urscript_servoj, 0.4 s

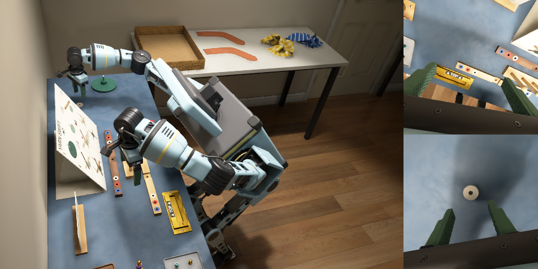R joints -16 117 52 56 106 -95 -31, 538 -629 76, 0 0 -100, 32 -95 0, 56. L joints 164 19 -95 67 120 -110 51, 556 131 265, 0 0 -100, 0 -100 0, 110. Torso joints 227. Base. Camera 834 898 1147, -44 -62 -65, -86 49 12
servoj([-0.2852, 2.0432, 0.9118, 0.9691, 1.8440, -1.6565, -0.5396]) # right
rq_move(125) # right
servoj([2.8686, 0.3393, -1.6598, 1.1616, 2.0894, -1.9178, 0.8884]) # left
rq_move(0) # left
set_torso([0.227])
set_base([0.000, 0.000, 0.0000])

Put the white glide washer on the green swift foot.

servoj([-0.3868, 2.0267, 0.8946, 1.0036, 1.8658, -1.5311, -0.5242]) # right
servoj([2.8688, 0.3401, -1.6596, 1.1627, 2.0895, -1.9177, 0.8888]) # left
set_base([0.000, 0.000, 0.0001])
